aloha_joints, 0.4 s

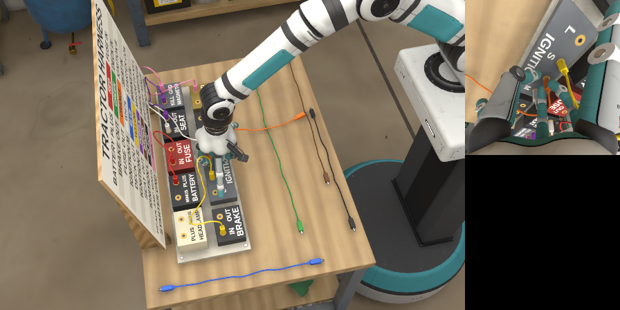R joints -3 46 84 -3 45 25, 701 30 69, 9 -3 -100, 93 -34 10, 18, tips 0 -17 147, 112 -36 130, 11 13 146, -11 14 146, -112 -37 130. Torso joints 745. Base. Camera 731 747 1171, -6 -55 -84, -98 18 -5
[-0.059, 0.806, 1.459, -0.047, 0.784, 0.443, 0.12, 0.000, -0.017, 0.147, 0.112, -0.036, 0.130, 0.011, 0.013, 0.146, -0.011, 0.014, 0.146, -0.112, -0.037, 0.130, 0.745, 0.000, 0.000, 0.000]

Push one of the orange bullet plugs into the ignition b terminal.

[-0.058, 0.821, 1.451, -0.047, 0.784, 0.442, 0.09, 0.000, -0.017, 0.147, 0.113, -0.036, 0.129, -0.007, 0.012, 0.139, 0.008, 0.012, 0.139, -0.112, -0.037, 0.129, 0.745, 0.000, 0.000, 0.000]
